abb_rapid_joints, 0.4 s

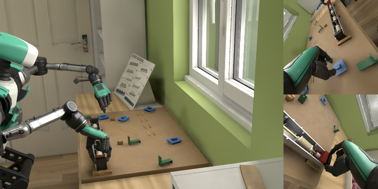R joints 115 85 -98 136 49 -78 50, 490 -321 74, 1 -32 -95, 100 0 1, 19, tips 15 24 124, 18 71 125, 7 45 63, -10 43 56, -22 42 51. L joints 119 74 -103 105 117 -56 -56, 539 250 71, 14 3 -99, -24 97 -1, 10, tips 15 -29 125, 15 -65 126, 6 -43 74, -10 -40 66, -22 -40 60. Torso joints 119. Base. Camera 457 -1504 686, 16 94 -30, 98 -18 -4
T_ROB_R: MoveAbsJ [114.7,84.6,-98.4,135.6,49.1,-77.9,49.5], vmax, fine, tool0;
T_ROB_R: g_MoveTo 19.0;
T_ROB_R: Set_thumb [14.9,23.8,124.2];
T_ROB_R: Set_index [18.2,70.8,125.0];
T_ROB_R: Set_middle [6.6,44.7,62.9];
T_ROB_R: Set_ring [-9.9,42.7,56.1];
T_ROB_R: Set_little [-21.9,41.7,51.2];
T_ROB_L: MoveAbsJ [118.8,73.7,-103.3,105.3,116.8,-56.1,-55.7], vmax, fine, tool0;
T_ROB_L: g_MoveTo 9.7;
T_ROB_L: Set_thumb [14.7,-29.2,124.6];
T_ROB_L: Set_index [15.5,-64.8,125.8];
T_ROB_L: Set_middle [6.2,-43.0,73.8];
T_ROB_L: Set_ring [-9.8,-40.1,66.0];
T_ROB_L: Set_little [-21.8,-39.6,59.6];
Set_torso [118.6];
Set_base [0.0,0.0,0.0];

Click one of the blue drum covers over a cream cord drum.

T_ROB_R: MoveAbsJ [114.8,84.6,-98.3,135.6,49.3,-78.0,49.3], vmax, fine, tool0;
T_ROB_R: g_MoveTo 4.0;
T_ROB_R: Set_thumb [18.1,60.7,110.2];
T_ROB_R: Set_index [20.2,36.2,110.8];
T_ROB_R: Set_ring [-10.0,42.7,55.8];
T_ROB_R: Set_little [-21.4,41.2,51.2];
T_ROB_L: MoveAbsJ [116.6,74.2,-103.7,105.5,116.5,-54.4,-57.5], vmax, fine, tool0;
T_ROB_L: g_MoveTo 9.1;
T_ROB_L: Set_thumb [14.6,-29.3,124.6];
T_ROB_L: Set_index [15.4,-64.6,125.7];
T_ROB_L: Set_middle [6.6,-43.3,73.4];
T_ROB_L: Set_ring [-9.8,-40.0,65.5];
T_ROB_L: Set_little [-21.7,-39.6,59.6];
